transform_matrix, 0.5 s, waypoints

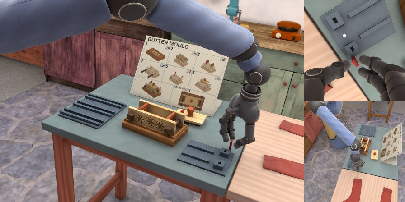R 545 -1015 62, 10 9 -99, 65 75 13, 18, tips 0 -20 177, 15 20 178, -15 20 178. Base. Camera -415 -999 652, 85 26 -45, 32 -95 7
matrix: -0.751 0.652 0.101 0.545 0.660 0.746 0.089 -1.015 -0.017 0.134 -0.991 0.062; gripper: 0.018; thumb: 0.000 -0.020 0.177; index: 0.015 0.020 0.178; middle: -0.015 0.020 0.178
base: 0.000 0.000 0.000

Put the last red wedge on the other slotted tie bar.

gripper: 0.000; thumb: 0.000 -0.009 0.177; index: 0.015 0.011 0.178; middle: -0.015 0.010 0.178
